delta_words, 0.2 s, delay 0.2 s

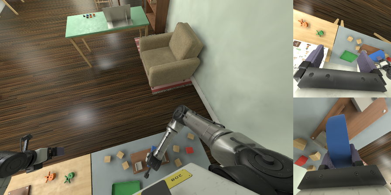R 46 860 -112, 0 100 -1, -96 0 29, 40. L -485 572 -69, 0 100 0, 92 0 39, 94. Base. Camera 1009, 0 91 41, 100 0 0

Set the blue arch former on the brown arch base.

R left 3 up 9 near 9 tipnear 1 ccw 25 close 40 L right 0 B500500500
